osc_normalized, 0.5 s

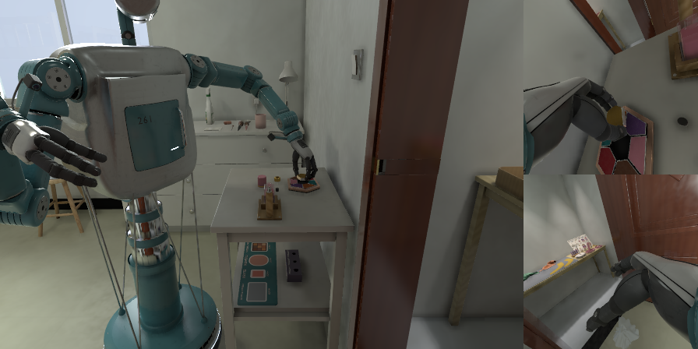R 423 -366 330, 54 66 -53, 80 -60 6, 96, tips 15 -12 123, 21 106 124, 4 106 125. L 429 415 61, 0 0 -100, -96 30 0, 42, tips 15 -16 125, 24 -72 126, 7 -73 125. Base. Camera 917 -629 485, -51 79 -34, 84 54 -2

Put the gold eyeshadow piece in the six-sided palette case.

[0.000, 0.000, 0.000, 0.000, 0.000, 0.000, -1.00, 0.000, 0.000, 0.000, 0.000, 0.000, 0.000, 0.000, 0.000, 0.000, -0.107, 0.201, -0.118, 0.002, -0.002, -0.440, 0.44, 0.000, 0.000, 0.000, 0.000, 0.000, 0.000, 0.000, 0.000, 0.000, 0.000, 0.000, 0.000]
